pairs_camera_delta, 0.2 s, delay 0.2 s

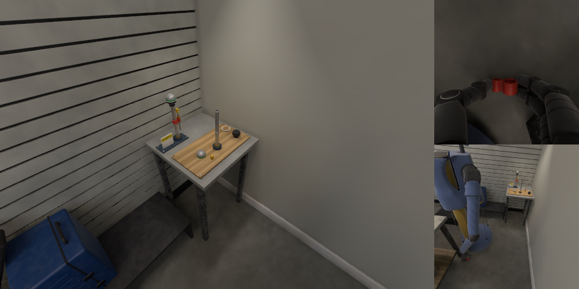R 252 1380 595, 0 78 62, -17 61 -77, 46, tips 0 -39 176, 15 29 178, -15 29 178. Base. Head 11 40. Camera 1464, 0 -76 -64

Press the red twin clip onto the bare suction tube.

position x=+2 y=-29 z=-25 rotation rx=+0.1 ry=+0.0 rz=+0.0 grip=-15 thumb thumb_x=+0 thumb_y=+10 thumb_z=-2 index index_x=+0 index_y=-8 index_z=-2 middle middle_x=+0 middle_y=-6 middle_z=-1 | base forward=+0 left=+0 turn_left=+0.0
